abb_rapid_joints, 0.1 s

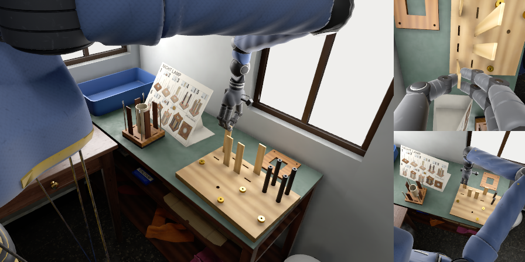R joints 89 34 -116 90 -64 2 -21, 784 -230 940, -6 2 -100, -97 23 6, 0, tips 0 -13 175, 15 10 177, -15 10 177. Torso joints 917. Camera -178 -670 1611, 70 44 -56, 56 -83 5
MoveAbsJ [88.8,34.2,-116.4,89.6,-64.0,2.3,-21.2], vmax, fine, tool0;
g_MoveTo 0.4;
Set_thumb [0.0,-12.5,175.3];
Set_index [15.2,10.3,177.3];
Set_middle [-15.2,10.4,177.0];
Set_torso [917.2];

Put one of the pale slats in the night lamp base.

MoveAbsJ [90.0,34.9,-115.8,91.0,-65.3,2.7,-20.7], vmax, fine, tool0;
g_MoveTo 0.0;
Set_thumb [0.0,3.3,167.7];
Set_index [15.2,-2.1,171.9];
Set_middle [-15.2,-1.9,171.3];
